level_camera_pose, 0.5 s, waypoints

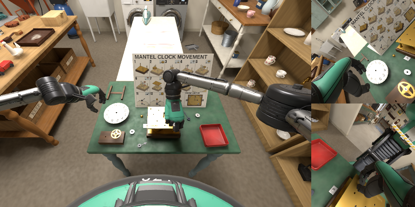R 90 519 291, -2 100 1, 13 1 -99, 17, tips 17 29 124, 24 61 125, 6 61 125, -10 43 56, -22 42 51. L -252 457 350, -1 100 0, -25 0 -97, 36, tips 15 -21 124, 23 -72 125, 6 -72 125, -10 -40 66, -22 -40 60. Base. Head 0 52. Camera 1488, 0 78 62, 100 0 0
R522630323498600501513501401017t500500500i500500500m500500500r500500500l500500500 L437614337499600500475500403036t500500500i500500500m500500500r500500500l500500500 B500500500 E500500

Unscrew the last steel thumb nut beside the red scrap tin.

R522630323500600501475501403023t500496500i500503500m500504500 L437614337500600501475500403036i500500499l501500499
